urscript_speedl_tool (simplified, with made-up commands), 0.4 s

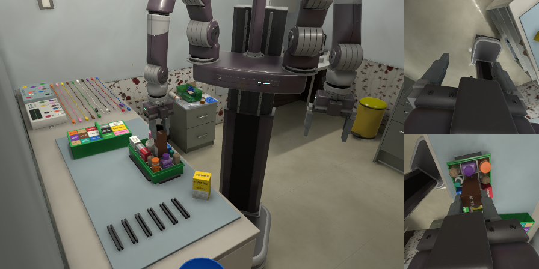R -143 534 920, 0 100 1, -83 0 -56, 40. L 366 419 734, 0 100 1, -96 0 28, 94. Base. Camera 718, 1 50 86, 100 -2 0

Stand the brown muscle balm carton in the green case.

right: speedl(in_tool([0.002, -0.001, 0.077, 0.00, 0.00, 0.00]), a=5)
right: rq_move(148)
left: speedl(in_tool([-0.001, 0.000, 0.000, 0.00, 0.00, 0.00]), a=5)
left: rq_move(0)
set_base([0.000, 0.000, 0.000])
